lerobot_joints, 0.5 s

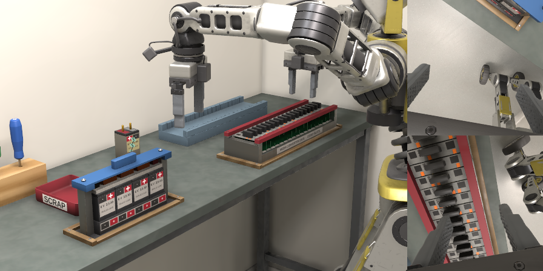R joints 110 72 -99 138 -79 92 -5, 295 -246 167, 1 0 -100, -94 34 -1, 60. L joints -26 124 30 94 120 -87 20, 419 381 265, 0 0 -100, 0 -100 0, 110. Torso joints 424. Base. Camera -79 1699 687, 32 -89 -32, -94 -33 -1
{"right_j1.pos": 109.9, "right_j2.pos": 72.0, "right_j3.pos": -99.5, "right_j4.pos": 137.6, "right_j5.pos": -79.2, "right_j6.pos": 91.8, "right_j7.pos": -4.9, "right_grip.pos": 55, "left_j1.pos": -25.8, "left_j2.pos": 124.1, "left_j3.pos": 29.6, "left_j4.pos": 94.4, "left_j5.pos": 120.2, "left_j6.pos": -87.2, "left_j7.pos": 19.9, "left_grip.pos": 100, "t1.pos": 423.9, "forward.pos": 0.0, "left.pos": 0.0, "turn_left.pos": 0.0}

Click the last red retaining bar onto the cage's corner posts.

{"right_j1.pos": 117.1, "right_j2.pos": 70.4, "right_j3.pos": -96.5, "right_j4.pos": 134.8, "right_j5.pos": -70.4, "right_j6.pos": 97.1, "right_j7.pos": -5.1, "right_grip.pos": 55, "left_j1.pos": -25.7, "left_j2.pos": 124.2, "left_j3.pos": 29.7, "left_j4.pos": 94.2, "left_j5.pos": 120.4, "left_j6.pos": -87.5, "left_j7.pos": 19.8, "left_grip.pos": 100, "t1.pos": 421.5, "forward.pos": 0.1, "left.pos": 0.0, "turn_left.pos": 0.0}
